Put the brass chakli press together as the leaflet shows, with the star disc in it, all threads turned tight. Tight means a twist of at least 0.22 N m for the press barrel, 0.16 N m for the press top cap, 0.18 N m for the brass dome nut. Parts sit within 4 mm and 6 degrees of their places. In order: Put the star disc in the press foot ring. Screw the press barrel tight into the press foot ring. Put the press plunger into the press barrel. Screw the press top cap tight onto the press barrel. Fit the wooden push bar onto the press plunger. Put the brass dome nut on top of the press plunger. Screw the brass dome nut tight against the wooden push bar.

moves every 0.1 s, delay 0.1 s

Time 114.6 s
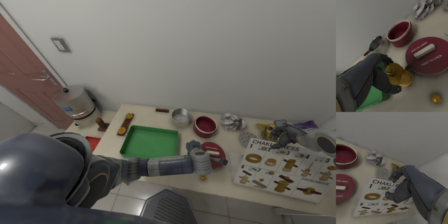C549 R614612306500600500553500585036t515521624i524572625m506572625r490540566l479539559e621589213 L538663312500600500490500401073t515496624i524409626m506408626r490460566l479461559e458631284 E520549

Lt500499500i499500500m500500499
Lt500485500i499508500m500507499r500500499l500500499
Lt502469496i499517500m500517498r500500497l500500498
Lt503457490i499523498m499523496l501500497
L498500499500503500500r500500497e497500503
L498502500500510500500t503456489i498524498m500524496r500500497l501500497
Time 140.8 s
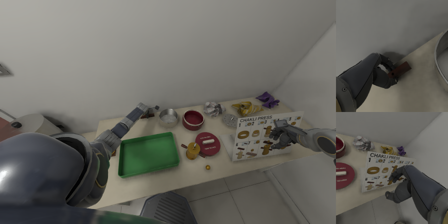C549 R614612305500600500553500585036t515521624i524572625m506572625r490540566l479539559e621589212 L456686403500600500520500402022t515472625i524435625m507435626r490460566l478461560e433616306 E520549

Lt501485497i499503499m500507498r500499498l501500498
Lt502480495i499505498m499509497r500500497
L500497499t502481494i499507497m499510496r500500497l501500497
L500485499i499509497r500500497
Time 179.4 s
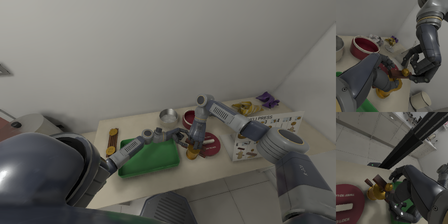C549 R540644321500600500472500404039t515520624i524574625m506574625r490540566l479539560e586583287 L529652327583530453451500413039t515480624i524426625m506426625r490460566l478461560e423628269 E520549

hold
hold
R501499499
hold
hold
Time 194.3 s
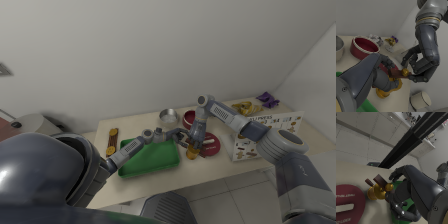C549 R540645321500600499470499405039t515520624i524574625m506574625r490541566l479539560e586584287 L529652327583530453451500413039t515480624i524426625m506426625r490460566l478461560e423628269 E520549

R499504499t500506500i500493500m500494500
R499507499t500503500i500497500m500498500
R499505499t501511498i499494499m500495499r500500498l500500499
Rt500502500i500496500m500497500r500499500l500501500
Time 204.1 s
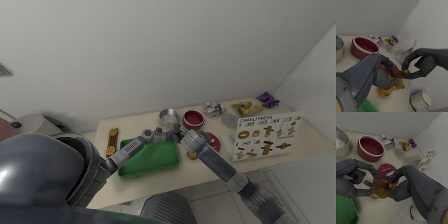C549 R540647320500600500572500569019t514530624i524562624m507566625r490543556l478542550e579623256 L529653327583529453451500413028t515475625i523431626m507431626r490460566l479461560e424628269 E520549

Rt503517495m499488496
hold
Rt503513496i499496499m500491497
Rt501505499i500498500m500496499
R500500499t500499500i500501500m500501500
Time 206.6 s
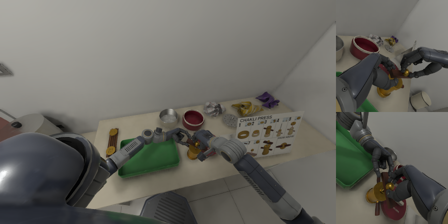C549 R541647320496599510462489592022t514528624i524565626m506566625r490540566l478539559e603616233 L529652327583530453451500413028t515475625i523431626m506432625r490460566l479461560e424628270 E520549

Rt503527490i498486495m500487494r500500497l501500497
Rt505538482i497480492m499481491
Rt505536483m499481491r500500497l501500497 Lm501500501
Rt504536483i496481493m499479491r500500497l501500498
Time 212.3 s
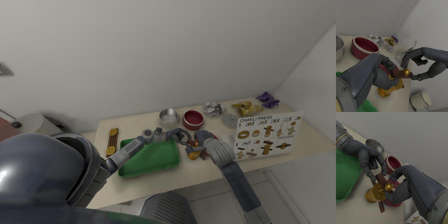C549 R541645320500599511499489599039t515519624i524574625m506574625r490540566l479539560e578631227 L529653327583530453451500413028t515474625i524432625m506431625r490460566l479461560e424628270 E520549

R499505499t500512500i500489500m500488500
Rt500508500i500492500m500496500
Rt501508498i499498499m500497498r500500499l500500499
Rt502522492i498492497m499489495r500500497l500500498
Rt503526490i498489496m499486494l501500497
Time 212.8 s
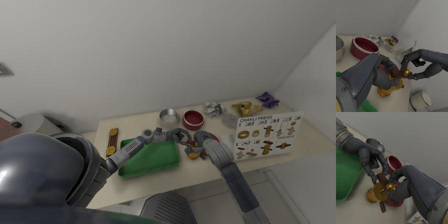C549 R541647320500599511499489599022t515528625i524565625m507566625r490540566l479539560e577631226 L529652327583530453451500413028t515474625i524432625m506431625r490460566l479461560e424628270 E520549

Rr500500497
Rt502525491i498487496m500483494r500500497l501500497
Rt501525490r500500497
R500502498r500500497l500500498
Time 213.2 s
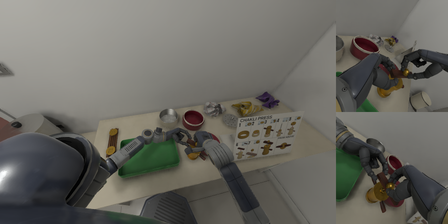C549 R541647320500599511499489599019t516531624i524563625m506566625r490540562l480539556e577631226 L529652327583530453451500413028t515474625i524432625m506431625r490460566l479461560e424628270 E520549

R500504498m499484493r500500497l500500498
R500504498500507500500
R500504499500513500500t501529488i498486495m499482492r500501498l500501498
R500503499500516500500t503532486i498485495m499480491
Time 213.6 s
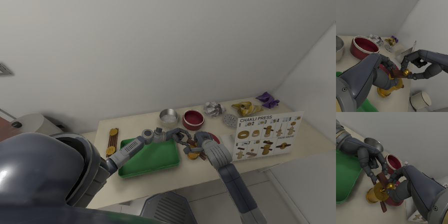C549 R541647320500599512506488599018t515531623i523563625m507566625r491540559l479539553e576632226 L529652327583530453451500413028t515474625i524432625m506431625r490460566l479461560e424628270 E520549

R500503499499517500500t504533485i498485494r499501498
R501504499499517499500i498486495l500501499
R501504499499517499500t506531487i497488496r499501499
R501503498499518500500t508530488i497489497l500501499
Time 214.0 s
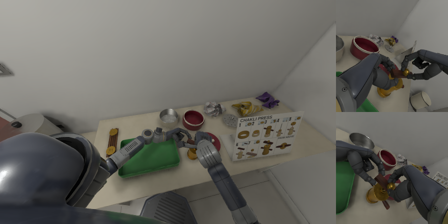C549 R541648320503599511529488595017t511531623i525561624m508567626r490541557l479540552e571633229 L529652327583529453451500413028t515474625i524431625m506431625r490460566l479461560e424628270 E520549

R502503498499517500500t509528489i497490497m497480491r500502499l500501499
R502503498500511500500t510527489i498491497m497481492
Rt511525490i498493497m498483493
Rt511524491m498482492 Li500503499m501503499
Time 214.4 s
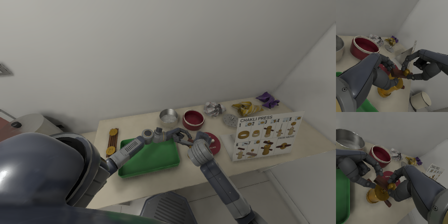C549 R541647320505599511546488588017t510531623i523560624m507567626r490543556l478542551e571632235 L529653327583529453451500413030t515474625i524430626m506430626r490460566l479461560e424628270 E520549

R502503498499501500500i499494498
R502503498t511524491 Lm500504499
Rt508520494i499495499m500486495 Li499503500
R501502498t502507498i499498499m501495498 Li499504500
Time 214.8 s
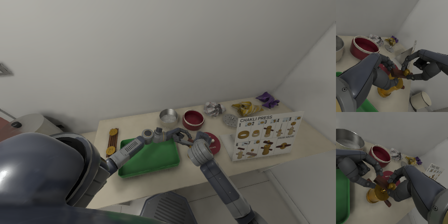C549 R541648320505599510546488588018t512531623i524561624m505567625r490543556l478542551e571632235 L529653327583530453451500413030t515474625i524430625m507430626r490460566l479461560e424628270 E520549

R501501498t499499500i499500500m501501500 Lm500504499
R501500498t499498500i499502500m500502500 Lm500504499
R502498498t500497500i500503500m500503500 Li500503499m500504499
Rt500497500i500504500m500504500
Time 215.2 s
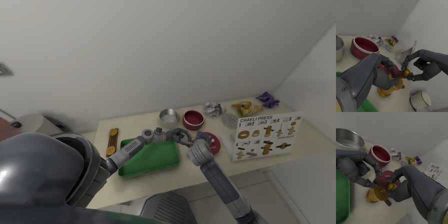C549 R541647320505599510546489588023t511528624i523563625m506569626r490543556l478542551e571632235 L529653327583530453451500413027t515474625i523433626m506433625r490460566l479461560e424628270 E520549

R501498499t502488500i500512500m500509500r500498504l500499504 Lm500501499
Rt503490501i500514501m500505500r500499503l500499503
Rt503493501i500508501r500498507l501498506 Li500499500
Rl500500503 Lm500499500
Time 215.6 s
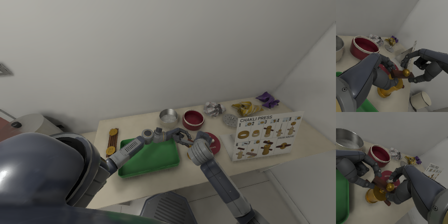C549 R541647320505599510547489588043t513518624i524576625m506577626r490542559l478540554e571632236 L529652327583530453451500413026t515474625i524434625m506434624r490460566l479461560e424628270 E520549

Rt502500500r500500504l500500503 Li500499500
R500498498t501498500i500502500m500503500r500500502l500500502 Lt500504500i500495501m500495501
R500487498t501496500i500504500m500504500r500500502 Lt500510500i500490501m500490501
R501474499e511492522 L498498500i500491500
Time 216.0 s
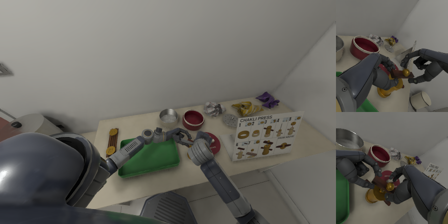C549 R541646320505599510547489588046t515516625i524577626m506578626r490541564l478540558e572632236 L529652327583530453451500413032t515477625i524430626m506430625r490460566l479461560e424628270 E520549

R507463499r500500501l501500501e514488528 L487495506m500494500
R516459499e514488525 L475491513
R530468498e514493508 L464487520i500499500e482490507
R542480498l500499501 L458484523e481488509
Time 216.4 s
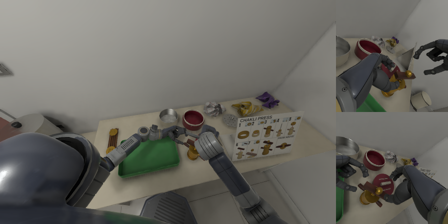C549 R546630320505599510546489588052t515513625i524580626m506580626r490541566l479540559e577628246 L521650331583530453451500413047t515484625i524423625m506422625r490460566l479461560e421626270 E520549

R549488497 L461486520e484489507
R549491497 L470489515
R541493497 L484493508
R531495498
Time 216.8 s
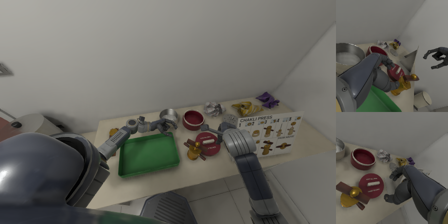C549 R567625319505599510547489588052t515513625i524580626m506580626r490540566l478539560e582628240 L506644340583530453451500413047t515484625i524422625m506422625r490460566l479461560e414622273 E520549

R517497499
hold
hold
hold
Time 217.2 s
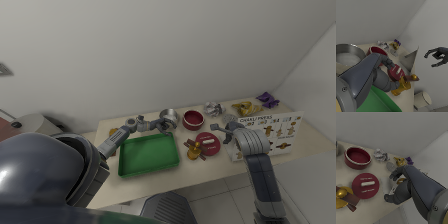C549 R573624319505599510547489588052t515513625i524580626m506580626r490540566l478539560e583628237 L506644340583530453451500413047t515484625i524422625m506422625r490460566l479461560e414621274 E520549

R500500498 L512506494
L524512488
L532515485
L535515484e515509499
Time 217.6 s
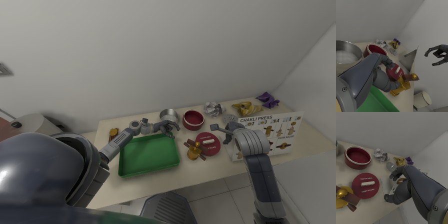C549 R573624319505599510547489588052t515513625i524580626m506580626r490540566l478539560e583628237 L513648337583529453451500413047t515484625i524422625m506422625r490460566l479461560e417623273 E520549

L531512485e512506500
L525507487e510505500
L522503488
L520500489
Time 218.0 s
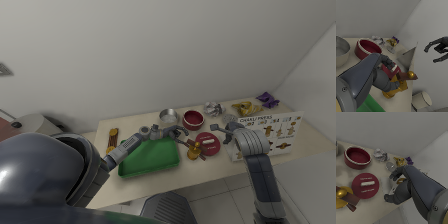C549 R573625319505599510547489588052t515513625i524580626m506580626r490540566l478539560e583628237 L525653331583529453450500413047t515484625i524422625m506422625r490460566l479461560e422627272 E520549

L514499494
L507499500
L503499505
L502499506
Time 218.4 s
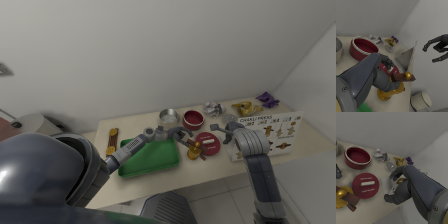C549 R573624319505599510547489588052t515513625i524580626m506580626r490540566l478539560e583628237 L531652330583530453450500413047t515485625i524422625m506422625r490460566l479461560e425628273 E520549

L501500506
L501499505t500498500
L501499503t500497500
Lt500496499
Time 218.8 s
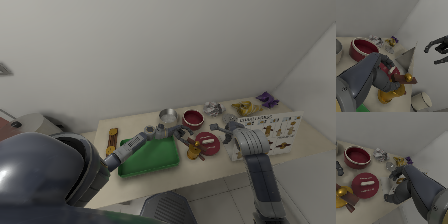C549 R573624319505599510547489588052t515513625i524580626m506580626r490540566l478539560e583628237 L532652332583530453450500413050t514487625i524422625m506422625r490460566l479461560e426628276 E520549

Lt501495499
hold
Lt501496500
hold
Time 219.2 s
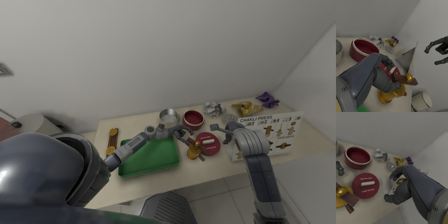C549 R573624319505599510547489588052t515513625i524580626m506580626r490540566l478539560e583628237 L532652333583530453451500413047t515485624i524422625m506422625r490460566l479461560e426628276 E520549

Lt501496500
L495498499
L487496499
L477493505
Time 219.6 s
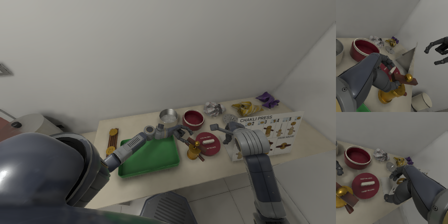C549 R573624319505599510547489588052t515513625i524580626m506580626r490540566l478539560e583628237 L530652333583530453451500413045t515482624i524422625m506422625r490460566l479461560e426628275 E520549

L469489513t500502500e484492503
L462486518e481489507
L459485520e482488507
L464487518e486490507
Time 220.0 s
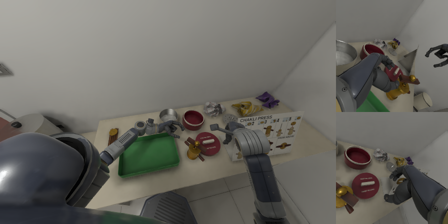C549 R573624319505599510547489588052t515513625i524580626m506580626r490540566l478539560e583628237 L516647339583530453451500413046t515483624i524422625m506422625r490460566l479461560e419624275 E520549

L472490514t500501500e490492506
L483494508
L494497502
hold
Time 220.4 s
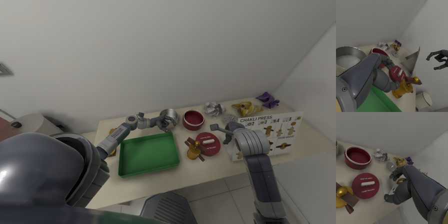C549 R573624319505599510547489588052t515513625i524580626m506580626r490540566l478539560e583628237 L505644345583530453451500413046t515484624i524422625m506422625r490460566l479461560e415621277 E520549

hold
hold
hold
hold
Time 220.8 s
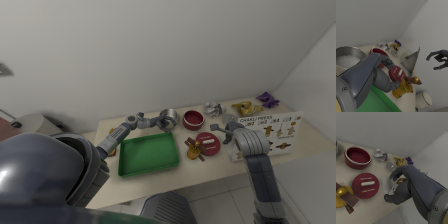C549 R573624319505599510547489588052t515513625i524580626m506580626r490540566l478539560e583628237 L506644345583530453451500413046t515484624i524422625m506422625r490460566l479461560e415621278 E520549

hold
hold
hold
hold
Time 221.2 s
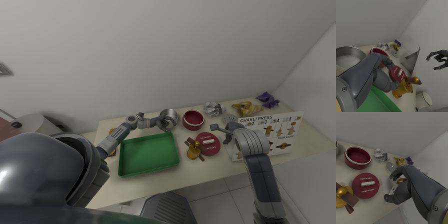C549 R573624319505599510547489588052t515513625i524580626m506580626r490540566l478539560e583628237 L506644345583530453451500413046t515484624i524422625m506422625r490460566l479461560e415621278 E520549

done
